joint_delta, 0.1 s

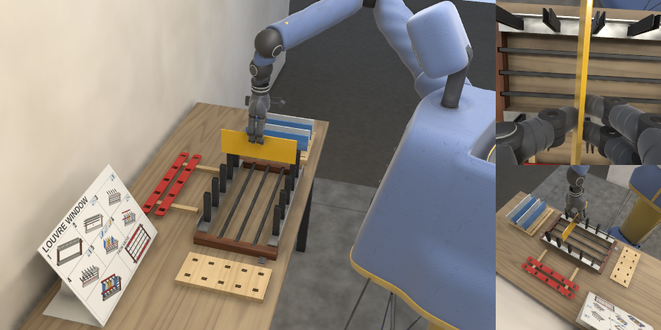R joints 118 31 -115 114 -72 18 58, 689 -117 282, 0 -1 -100, -39 92 -1, 0, tips 0 -10 176, 15 11 177, -15 11 178. Torso joints 728. Base. Camera -242 1155 1213, 51 -66 -55, -78 -62 3

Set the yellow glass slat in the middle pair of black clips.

R492483510509507497529500t500529482i500477489m500475488
